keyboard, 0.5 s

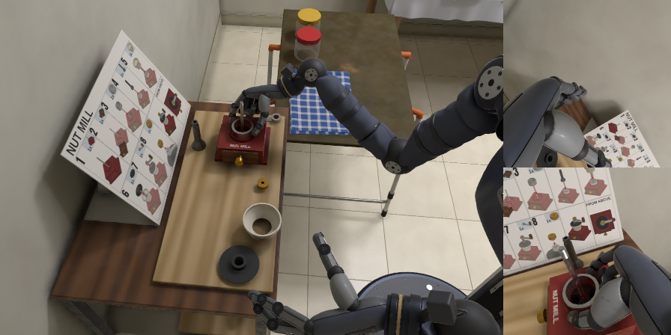R -28 805 757, -43 68 -59, -81 0 59, 42, tips 15 7 125, 15 82 126, 6 45 63, -10 43 56, -22 41 51. L 47 538 233, -60 9 80, 75 -29 59, 96, tips 15 12 123, 21 -106 124, 4 -106 125, -13 -107 122, -28 -104 102. Base. Camera 900, -1 80 61, 100 1 0

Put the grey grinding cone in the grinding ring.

R> d6 r18 w8 z7 thumb 0 -2 0 index 0 6 0 middle 0 -2 11 ring 0 -2 7 little 0 -1 7
